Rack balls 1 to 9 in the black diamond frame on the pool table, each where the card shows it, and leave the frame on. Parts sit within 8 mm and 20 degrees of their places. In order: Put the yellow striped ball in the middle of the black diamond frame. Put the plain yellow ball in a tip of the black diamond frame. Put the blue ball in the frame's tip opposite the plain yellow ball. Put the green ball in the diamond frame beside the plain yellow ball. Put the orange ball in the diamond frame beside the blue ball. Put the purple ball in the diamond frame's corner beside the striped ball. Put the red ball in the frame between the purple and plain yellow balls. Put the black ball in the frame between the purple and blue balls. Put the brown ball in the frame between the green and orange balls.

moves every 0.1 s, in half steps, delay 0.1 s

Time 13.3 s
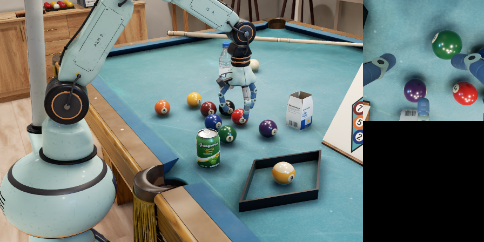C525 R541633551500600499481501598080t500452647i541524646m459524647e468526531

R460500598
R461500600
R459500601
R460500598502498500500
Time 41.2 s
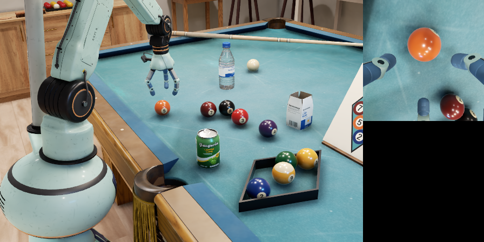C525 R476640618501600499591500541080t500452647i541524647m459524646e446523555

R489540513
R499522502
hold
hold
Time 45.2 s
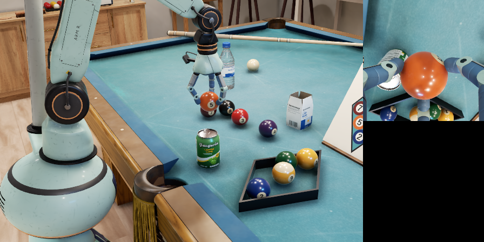C525 R518621543500600500596500529057t500464646i532519647m469518646e444513525

R555500406
R555500406498504500500
R553500407500504500500i477484490
R554504409500504498500
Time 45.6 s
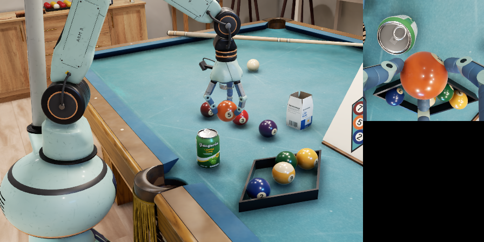C525 R530621522499600500597501525057t500464646i532519647m469518646e452516521

R554508409498504499500
R554518409498504499500
R551530413498504499500
R544550426498504500500
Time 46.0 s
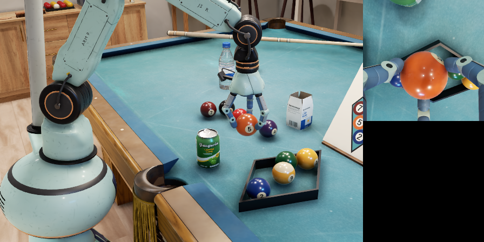C525 R542624502500600500597500522057t500464646i532519647m469518646e463521515

R536566438
R524574457500504498500
R516576473
R507562488
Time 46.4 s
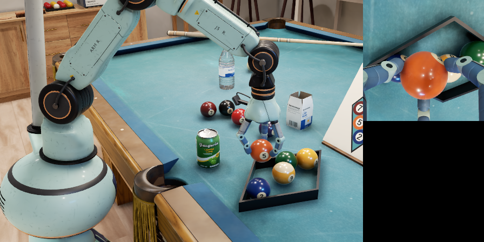C525 R549639490500600500598500520057t500464646i532519647m469518646e475530508

R501542498
R498522500
hold
hold
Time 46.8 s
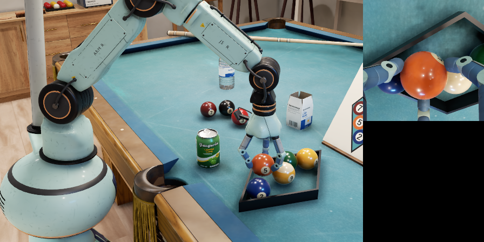C525 R549647489500600500598500520057t500464646i532519647m469518646e480534507

hold
R500512502
R501526504
R500530502
R500528500
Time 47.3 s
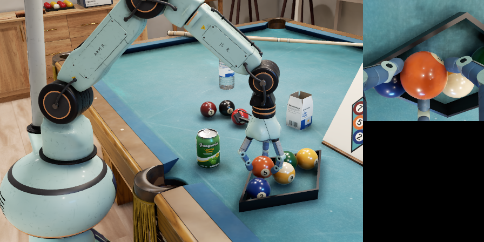C525 R549650489500600500598500520057t500464646i532519647m469518646e481535507

R498522500
R500514500
R500508500
R500506500
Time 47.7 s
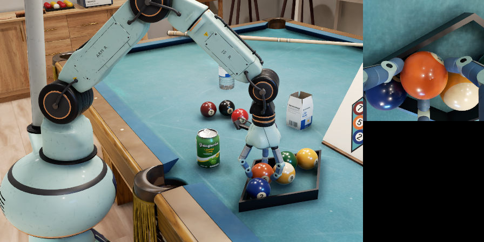C525 R549655489500600500598500520057t500464646i532519647m469518646e483537506

hold
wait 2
Rt500510497i488491496m512493496
R500496500t500499500i499500500m501500500
R500486500t500498500i502501500m498501500
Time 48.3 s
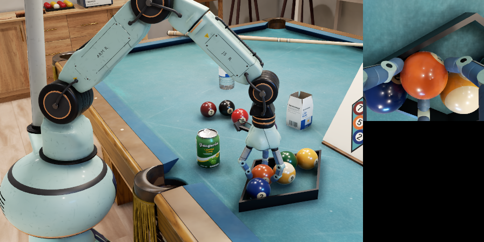C525 R549656489500600500598500520058t500463646i533519647m469519646e483538506

R500474500t500497500i503502500m496502500
R501456504t500491500i508505500m491505500
R501442512t500491500
R506434533i505503500
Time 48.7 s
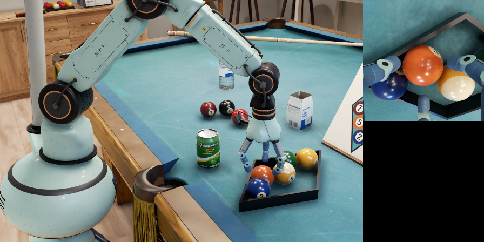C525 R549648490500600500598500520072t500456647i538522647m462522647e481535507

R514434556502502501500
R521446579m499500500
R525460595
R525478601
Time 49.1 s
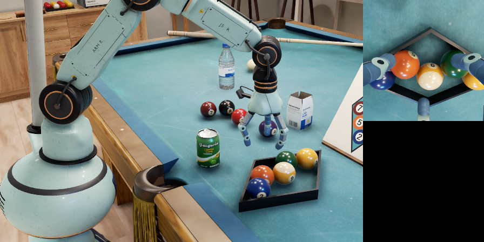C525 R553635504500600500598500519080t500452646i541524647m459524647e477531512

R526488605
R526496605
R528500606
R528504606
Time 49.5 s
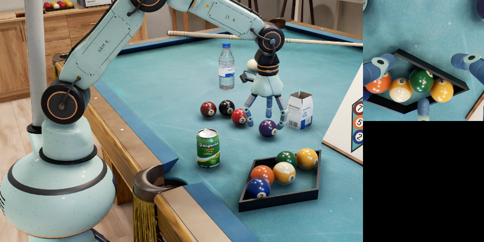C525 R558632527500600500598500519080t500452646i541524647m459524647e479533521

R528508604
R525516603
R525526603
R521540585
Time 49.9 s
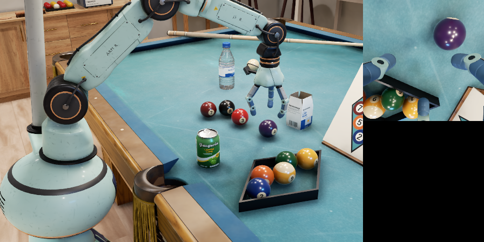C525 R564635550499600500598501519080t500452646i541524647m459524647e484541531

R516552564
R510550539
R506540515
R502522501
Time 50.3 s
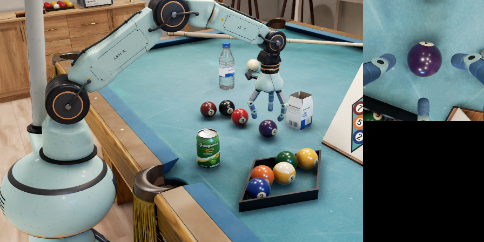C525 R567645563499600500598501519080t500452646i541524647m459524647e490550538

hold
hold
R500500500
R500504500t500505500i496497500m504498500
